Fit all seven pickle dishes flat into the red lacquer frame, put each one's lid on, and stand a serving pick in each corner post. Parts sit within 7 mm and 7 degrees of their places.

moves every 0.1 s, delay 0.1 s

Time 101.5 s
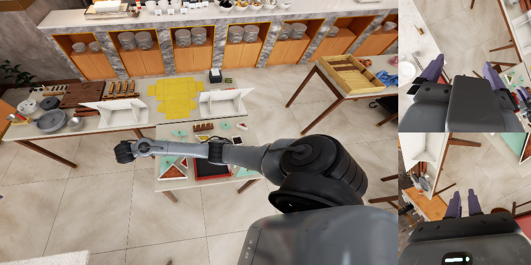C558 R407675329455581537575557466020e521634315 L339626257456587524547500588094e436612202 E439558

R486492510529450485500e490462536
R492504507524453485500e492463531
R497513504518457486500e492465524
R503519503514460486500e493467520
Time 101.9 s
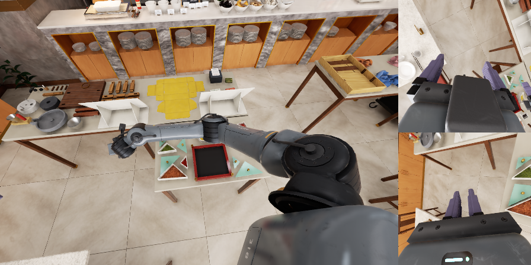C558 R399671333444576533578535551020e516618330 L339626258456587524547500588094e436612203 E439558

R511520509511463485500e495469517
R520520516508466485500e496469516
R527517524506470485500e499469515
R532513530505473485500e500471513
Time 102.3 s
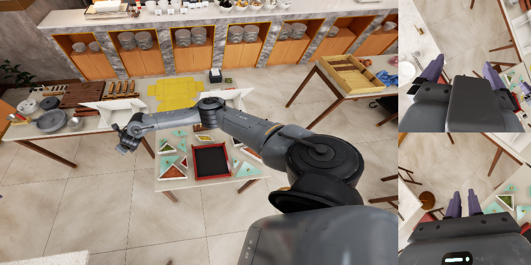C558 R404680337447584516541508591020e513604338 L339626258456587524547500588094e436612203 E439558

R535508533504476486500e501473512
R537504534502480487500e502474511
R536500534500484488500e502477508
R534496532500487490500e503479508
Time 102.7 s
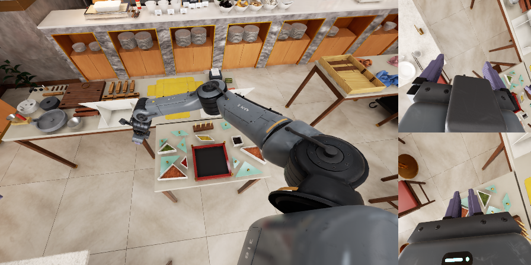C558 R419684352462592505506497600020e514592344 L339626258456587524547500588094e436612203 E439558

R532494528499489491500e504481506
R529493525499491492500e502485505
R523493521499494494500e503488503
R518494516499496496500e503491503
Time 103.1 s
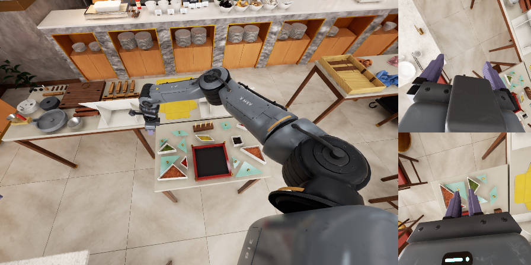C558 R433682365475597499488498599020e515583347 L339626258456587524547500588094e436612203 E439558

R512496510499497497500e501493501
R506498505
R502499502
hold
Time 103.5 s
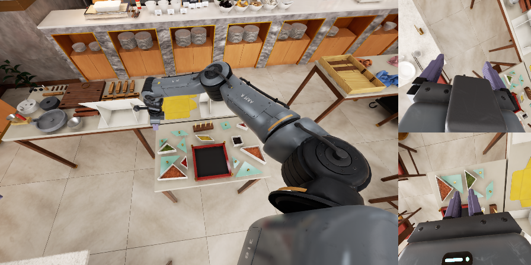C558 R439680370479598497483500599020e516580348 L339626258456587524547500588094e436612203 E439558

R500500500
hold
hold
R500503500 L500502500
R500507500e500506500 L500506500e500506500
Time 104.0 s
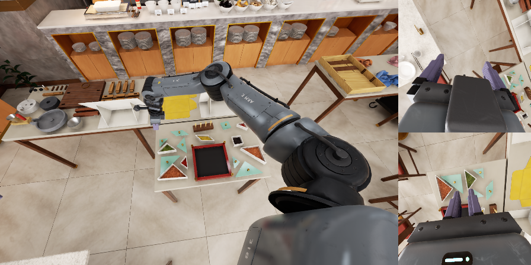C558 R439680370480598497483500599020e516580348 L339626258456587524547500588094e436612203 E439558

R500511500e500511500 L500511500e500512500
R500514500e500515500 L501515500e500516500
R500517500e500517500 L500517500e500518500
R500521500e500521500 L500521500e500520500
